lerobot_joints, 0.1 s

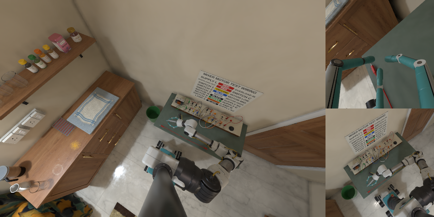R joints 46 37 -90 118 56 -36 149, 381 141 848, -2 74 -67, 32 -63 -71, 26, tips 0 -20 200, 17 10 200, -16 10 199. Torso joints 455. Base. Camera 33 21 1958, 37 20 -91, 46 -89 0
{"j1.pos": 46.3, "j2.pos": 37.1, "j3.pos": -90.4, "j4.pos": 117.9, "j5.pos": 55.7, "j6.pos": -36.1, "j7.pos": 148.9, "grip.pos": 15, "thumb_x.pos": 0.0, "thumb_y.pos": -19.5, "thumb_z.pos": 199.8, "index_x.pos": 17.0, "index_y.pos": 9.8, "index_z.pos": 199.6, "middle_x.pos": -16.3, "middle_y.pos": 9.9, "middle_z.pos": 199.4, "t1.pos": 454.9, "forward.pos": 0.0, "left.pos": 0.0, "turn_left.pos": 0.0}

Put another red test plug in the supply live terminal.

{"j1.pos": 36.5, "j2.pos": 37.0, "j3.pos": -87.5, "j4.pos": 116.7, "j5.pos": 52.1, "j6.pos": -30.4, "j7.pos": 158.1, "grip.pos": 15, "thumb_x.pos": 0.0, "thumb_y.pos": -20.2, "thumb_z.pos": 199.9, "index_x.pos": 17.1, "index_y.pos": 9.3, "index_z.pos": 199.7, "middle_x.pos": -16.9, "middle_y.pos": 10.0, "middle_z.pos": 199.5, "t1.pos": 454.8, "forward.pos": -0.1, "left.pos": 0.0, "turn_left.pos": 0.0}
